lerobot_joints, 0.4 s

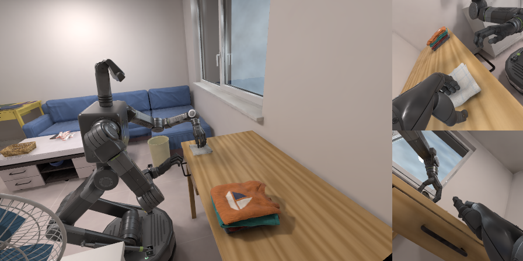R joints 36 18 -105 101 103 101 -79, 371 5 728, 91 3 -41, 41 2 91, 0, tips 64 96 80, 23 80 105, 4 84 111, -13 79 106, -32 69 91. L joints 52 30 -33 82 80 -88 -59, 525 153 776, 0 -5 -100, -3 100 -5, 51, tips 15 -14 124, 21 -80 125, 4 -80 125, -13 -81 122, -28 -83 109. Torso joints 207. Base. Camera 288 -955 1362, 19 90 -39, 97 -23 -7
{"right_j1.pos": 35.9, "right_j2.pos": 17.9, "right_j3.pos": -105.2, "right_j4.pos": 100.5, "right_j5.pos": 102.5, "right_j6.pos": 100.6, "right_j7.pos": -78.8, "right_grip.pos": 0, "right_thumb_x.pos": 64.3, "right_thumb_y.pos": 95.6, "right_thumb_z.pos": 79.9, "right_index_x.pos": 23.3, "right_index_y.pos": 80.4, "right_index_z.pos": 105.3, "right_middle_x.pos": 4.4, "right_middle_y.pos": 84.3, "right_middle_z.pos": 111.3, "right_ring_x.pos": -13.2, "right_ring_y.pos": 78.5, "right_ring_z.pos": 106.0, "right_little_x.pos": -31.7, "right_little_y.pos": 68.6, "right_little_z.pos": 91.3, "left_j1.pos": 52.2, "left_j2.pos": 29.7, "left_j3.pos": -33.0, "left_j4.pos": 81.7, "left_j5.pos": 80.4, "left_j6.pos": -87.7, "left_j7.pos": -58.5, "left_grip.pos": 54, "left_thumb_x.pos": 15.2, "left_thumb_y.pos": -13.7, "left_thumb_z.pos": 124.2, "left_index_x.pos": 21.1, "left_index_y.pos": -79.9, "left_index_z.pos": 125.1, "left_middle_x.pos": 4.0, "left_middle_y.pos": -80.2, "left_middle_z.pos": 125.3, "left_ring_x.pos": -12.7, "left_ring_y.pos": -81.1, "left_ring_z.pos": 121.6, "left_little_x.pos": -27.7, "left_little_y.pos": -82.9, "left_little_z.pos": 109.2, "t1.pos": 207.4, "forward.pos": 0.0, "left.pos": 0.0, "turn_left.pos": 0.0}

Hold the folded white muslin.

{"right_j1.pos": 35.9, "right_j2.pos": 17.9, "right_j3.pos": -105.2, "right_j4.pos": 100.5, "right_j5.pos": 102.5, "right_j6.pos": 100.6, "right_j7.pos": -78.9, "right_grip.pos": 0, "right_thumb_x.pos": 64.2, "right_thumb_y.pos": 95.7, "right_thumb_z.pos": 79.4, "right_index_x.pos": 23.2, "right_index_y.pos": 80.8, "right_index_z.pos": 105.3, "right_middle_x.pos": 4.3, "right_middle_y.pos": 84.1, "right_middle_z.pos": 111.3, "right_ring_x.pos": -13.3, "right_ring_y.pos": 78.8, "right_ring_z.pos": 106.4, "right_little_x.pos": -31.6, "right_little_y.pos": 68.6, "right_little_z.pos": 91.3, "left_j1.pos": 52.2, "left_j2.pos": 29.3, "left_j3.pos": -33.3, "left_j4.pos": 81.4, "left_j5.pos": 80.2, "left_j6.pos": -87.4, "left_j7.pos": -58.6, "left_grip.pos": 32, "left_thumb_x.pos": 15.1, "left_thumb_y.pos": -19.6, "left_thumb_z.pos": 124.2, "left_index_x.pos": 21.1, "left_index_y.pos": -74.9, "left_index_z.pos": 125.1, "left_middle_x.pos": 4.0, "left_middle_y.pos": -75.2, "left_middle_z.pos": 125.3, "left_ring_x.pos": -12.7, "left_ring_y.pos": -76.1, "left_ring_z.pos": 121.6, "left_little_x.pos": -27.7, "left_little_y.pos": -77.9, "left_little_z.pos": 109.1, "t1.pos": 207.2, "forward.pos": 0.1, "left.pos": 0.0, "turn_left.pos": 0.0}
